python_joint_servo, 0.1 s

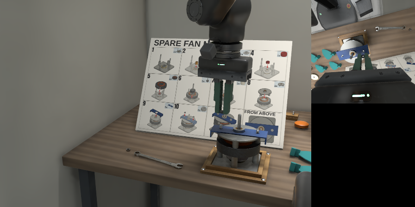R joints -60 30 108 0 41 -113, 306 296 139, 0 1 -100, 14 99 1, 9. Torso joints 527. Base. Camera -423 157 383, 88 37 -30, 38 -92 -2
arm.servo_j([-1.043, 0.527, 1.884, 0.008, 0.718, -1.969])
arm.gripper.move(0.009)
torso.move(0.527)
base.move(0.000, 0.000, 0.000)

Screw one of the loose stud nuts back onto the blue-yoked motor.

arm.servo_j([-0.977, 0.427, 1.954, 0.009, 0.759, -2.236])
arm.gripper.move(0.000)
